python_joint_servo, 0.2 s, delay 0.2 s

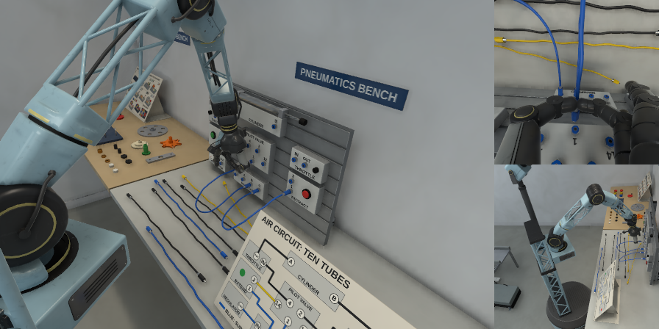R joints 24 43 19 103 -38 29 -36, 772 -142 176, 19 -12 -97, 54 84 0, 0, tips 0 -11 159, 30 95 177, 0 10 160, -30 95 176. Torso joints 603. Base. Camera -202 -471 769, 84 25 -49, 31 -95 5
arm.servo_j([0.410, 0.744, 0.333, 1.789, -0.663, 0.514, -0.623])
arm.gripper.move(0.000)
arm.move_thumb(0.000, -0.011, 0.159)
arm.move_index(0.030, 0.095, 0.177)
arm.move_middle(0.000, 0.010, 0.160)
arm.move_ring(-0.030, 0.095, 0.176)
torso.move(0.603)
base.move(0.000, 0.000, 0.000)

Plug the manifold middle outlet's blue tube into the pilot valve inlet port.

arm.servo_j([0.430, 0.750, 0.360, 1.768, -0.674, 0.540, -0.623])
arm.move_thumb(0.000, 0.007, 0.146)
arm.move_index(0.030, 0.095, 0.176)
arm.move_middle(0.000, -0.017, 0.141)
arm.move_ring(-0.030, 0.095, 0.175)
